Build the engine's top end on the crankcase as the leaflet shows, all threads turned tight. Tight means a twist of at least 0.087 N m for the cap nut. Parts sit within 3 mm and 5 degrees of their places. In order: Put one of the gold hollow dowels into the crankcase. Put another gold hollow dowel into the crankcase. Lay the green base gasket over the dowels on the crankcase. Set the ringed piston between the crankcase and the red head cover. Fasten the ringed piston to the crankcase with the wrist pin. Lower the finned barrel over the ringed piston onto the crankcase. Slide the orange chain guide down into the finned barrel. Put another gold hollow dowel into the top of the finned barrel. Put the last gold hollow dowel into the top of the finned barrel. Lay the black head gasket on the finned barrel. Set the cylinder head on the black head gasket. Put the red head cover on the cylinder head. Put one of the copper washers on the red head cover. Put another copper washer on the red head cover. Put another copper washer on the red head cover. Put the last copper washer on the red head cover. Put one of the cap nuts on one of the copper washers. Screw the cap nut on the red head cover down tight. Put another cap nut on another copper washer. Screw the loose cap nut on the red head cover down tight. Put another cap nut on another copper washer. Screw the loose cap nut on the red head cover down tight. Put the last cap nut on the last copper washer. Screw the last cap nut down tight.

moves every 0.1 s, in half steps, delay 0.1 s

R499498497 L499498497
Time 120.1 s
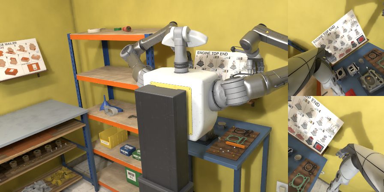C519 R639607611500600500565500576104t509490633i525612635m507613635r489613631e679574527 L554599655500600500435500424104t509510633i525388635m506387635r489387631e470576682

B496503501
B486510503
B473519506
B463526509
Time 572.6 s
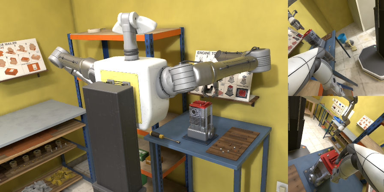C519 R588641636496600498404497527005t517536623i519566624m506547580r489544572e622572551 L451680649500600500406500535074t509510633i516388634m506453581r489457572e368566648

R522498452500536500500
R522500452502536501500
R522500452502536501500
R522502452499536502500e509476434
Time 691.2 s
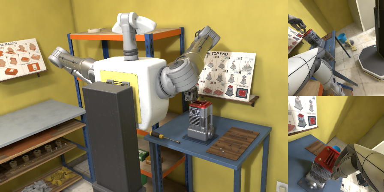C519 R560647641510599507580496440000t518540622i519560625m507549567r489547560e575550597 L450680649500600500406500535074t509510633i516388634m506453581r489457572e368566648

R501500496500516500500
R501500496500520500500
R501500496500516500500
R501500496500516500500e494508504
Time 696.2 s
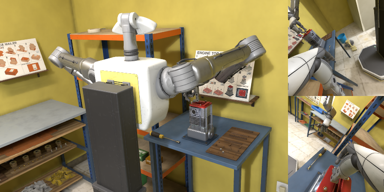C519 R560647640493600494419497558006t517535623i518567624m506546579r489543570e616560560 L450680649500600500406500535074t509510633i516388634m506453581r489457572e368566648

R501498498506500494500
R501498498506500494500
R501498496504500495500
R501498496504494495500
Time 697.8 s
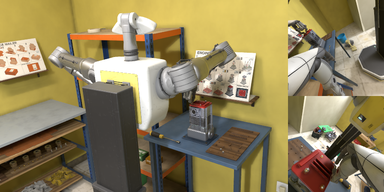C519 R559648641499600500468500405006t517535623i518567624m507547580r489544571e588567593 L450680649500600500406500535074t509510633i516388634m506453581r489457572e368566648

R500498494501396496500
R500498494501396498500e455456521
R499498496499394497500
R501496496499394496500
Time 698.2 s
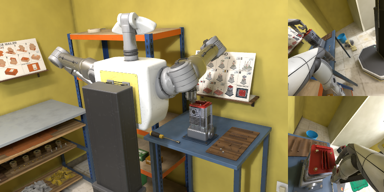C519 R559648640499600500546500411006t517535623i518567624m507547580r489544571e580558596 L450680649500600500406500535074t509510633i516388634m506453581r489457572e368566648

R499498496501396498500
R502498494500396500500
R502498494501396498500
R502496494503396499500
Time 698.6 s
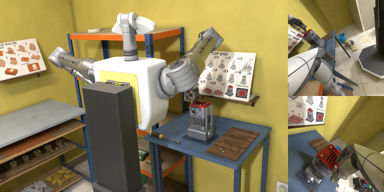C519 R560648640500600500596500470006t517535623i518567624m507547580r489544571e580547593 L450680649500600500406500535074t509510633i516388634m506453581r489457572e368566648

R501496496502396501500e523454468
R501498496500398500500
R501498496500398500500
R501498496502396501500
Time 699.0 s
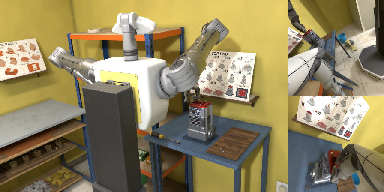C519 R560648640500600500588500547006t517535623i518567624m507547580r489544571e587538585 L450680649500600500406500535074t509510633i516388634m506453581r489457572e368566648

R501498496501396503500e552478443
R502498494501400503500t500503500i500497500
R502498494501416503500t501506500i501494500
R501498496501438503500e519488473
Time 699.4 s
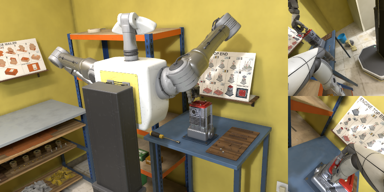C519 R560648640500600499531500595004t517536623i518566624m507547580r489544571e596534574 L451680649500600500406500535074t509510633i516388634m506453581r489457572e368566648

R501498498501468503500t501506499i501494499
R501498498501496503500t501506499i500498499
R501498496502528501500t500502499i500498499
R501500496500556500500t501505498i501494497m500500499r500500499e488516523
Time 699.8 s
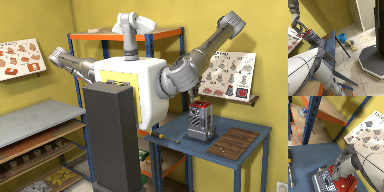C519 R560648640500600500514500599000t518541623i519562624m507547580r489544571e598534573 L450680649500600500406500535074t509510633i516388634m506453581r489457572e368566648

R501500498500580500500m500500497r500500497
R499500497500596500500e454520557
R497500497500604500500t501507498m500500497r500500497
R497500497500604500500t501508497i501494497m500500497r500500497
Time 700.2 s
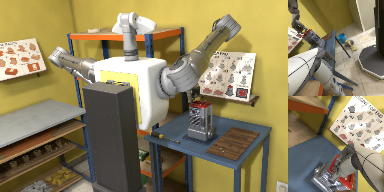C519 R560648640499600500569500572000t518541623i519561624m507547577r489544569e590538583 L450680649500600500406500535074t509510633i516388634m506453581r489457572e368566648

R499500497501604498500t501509497i501493497m500500497r500500497
R499502497499604497500t501509496i501492496m500500497r500501497e452540550
R498502499498604499500t501510496m500500497
R498502499500604500500t501511496i501491496m500500497r500501498
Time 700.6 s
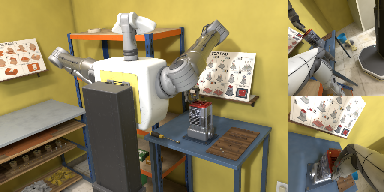C519 R560648640500600500600500502000t518541623i519561624m507547573r489544565e581546592 L450680649500600500406500535074t509510633i516388634m506453581r489457572e368566648

R501502498500604500500t501512495i502490495m500500497r500501498
R501502498500604500500t501512495i502489495m500501497r500501498
R500502500500604500500t501513494i502489494r500501498
R501502498502604501500t501513494m500501498r500501498
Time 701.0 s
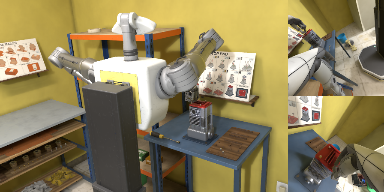C519 R559648640500600500572499430000t518541623i519561624m507548570r489545563e580557596 L450680649500600500406500535074t509510633i516388634m506453581r489457572e368566648

R501502498502604501500t501513494
R503502499500604500500t501513494e521546494
R503502499500604500500t501513494r500500499
R503502499500604500500t501513494
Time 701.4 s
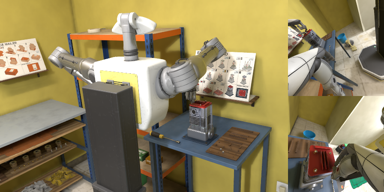C519 R559648641501600499501499400000t518541623i519561624m507548568r489546561e585567594 L450680649500600500406500535074t509510633i516388634m506453581r489457572e368566648

R503502497502604501500t501513495
R503502497502604501500t501512495
R503502497502604501500t501512495
R503502497499604502500t501512495
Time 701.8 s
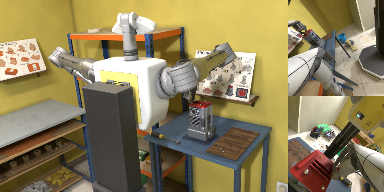C519 R559648641501600500431500428000t518542622i519561624m507548568r489546560e599571584 L450680649500600500406500535074t509510633i516388634m506453581r489457572e368566648

R504502495499604502500t501512495e568498427
R504502495501604503500t501513495
R502500494501604503500t501512495
R502500494501600503500t501512495
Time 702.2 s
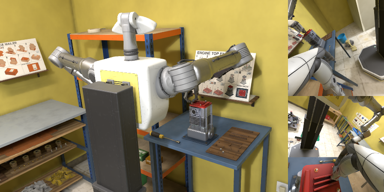C519 R560648641501600500400501498000t518542622i519561624m507548568r489546560e612568568 L450680649500600500406500535074t509510633i516388634m506453581r489457572e368566648

R502500494501586503500t501512495
R502500494501566503500t501509497i502492497
R500500494499542502500t500502499i500498499
R499500496499522502500t500499500i500501500
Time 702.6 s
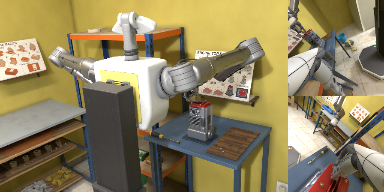C519 R560648641500600500415500553000t518542622i519561624m507548568r489546560e616561560 L450680649500600500406500535074t509510633i516388634m506453581r489457572e368566648

hold
Rt500499500i500502500
Rt500498500
Rt499496500i499504500
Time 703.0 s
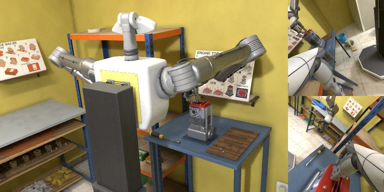C519 R560648641499600500418500558000t518540622i519563624m507548568r489546560e617560559 L451680649500600500406500535074t509510633i516388634m506453581r489457572e368566648

Rt499495500i499504500
R501498496500496500500m500499502r500499502
R499498496500474500500i500501500m500499506r500498505
R499498497500448500500m500500506r500499506
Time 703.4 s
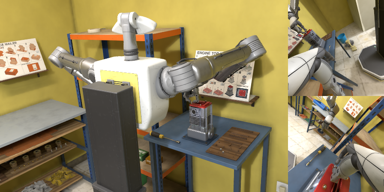C519 R560648640499600499414500550005t517536622i518567624m507547570r489545562e617562560 L450680649500600500406500535074t509510633i516388634m506453581r489457572e368566648

R500498500500422500500m500500507r500499506
R500498500500404500500m500500506r500499506e462534563
R498498499500398500500m500499504
R496496499498396499500m500500502
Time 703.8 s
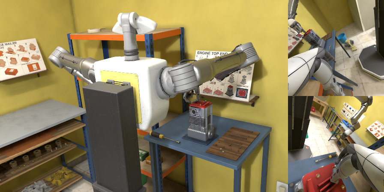C519 R560648641499600500400499496006t517535622i518567624m507547578r489544569e613569568 L451680649500600500406499535074t509510633i516388634m506453581r489457572e368566648

R497496497499394497500m500500502r500500501
R497496497499396497500r500500501
R499498496499396497500
R499498496499396497500
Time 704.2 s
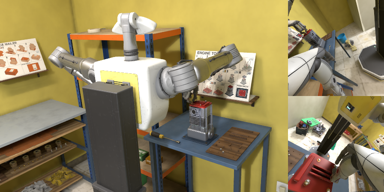C519 R560648641499600500441500419005t517535622i518567624m507547580r489543571e595571587 L450680649500600500406500535074t509510633i516388634m506453581r489457572e368566648

R499498496499396497500
R499498496499396496500e436468540
R499496496501394496500
R499496496501396498500
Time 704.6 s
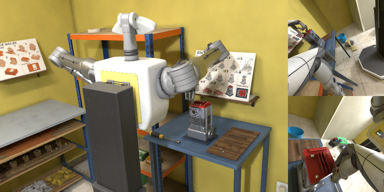C519 R559648641499600500516501401005t517535622i518567624m507547580r489543571e584565595 L450680649500600500406500535074t509510633i516388634m506453581r489457572e368566648

R499496496499396497500
R501496496501394496500
R502496494501396498500
R502496494501396498500e492446491
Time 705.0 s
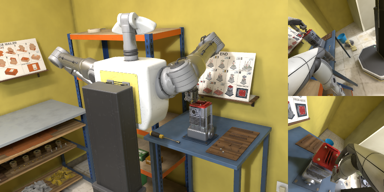C519 R559648640500600500575501434005t517535622i518567624m507547580r489543571e580557596 L450680649500600500406500535074t509510633i516388634m506453581r489457572e368566648

R501498496501396498500
R501496496501396498500
R502496494500396500500
R504496495502396501500
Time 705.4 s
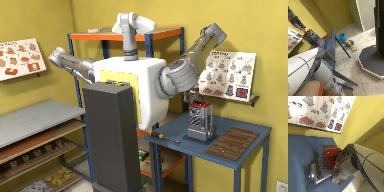C519 R559648640500600500598500518005t517535622i518567624m507547580r489543571e583544590 L450680649500600500406500535074t509510633i516388634m506453581r489457572e368566648

R503498497502396501500e540466454
R501498496502398501500
R501498496502398501500
R501498496501400503500t500502500i500498500e552484443
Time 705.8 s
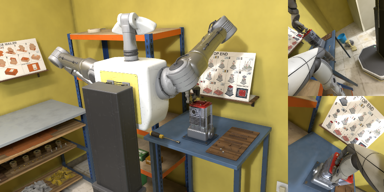C519 R560648640500600500564500577005t517535622i518567624m507547580r489543571e590538582 L450680649500600500406500535074t509510633i516388634m506453581r489457572e368566648

R501500496501414503500t501505500i501495500
R503498497501434503500
R503498497501464503500t501505500i501495500
R501496498501492503500t501505500i499500500
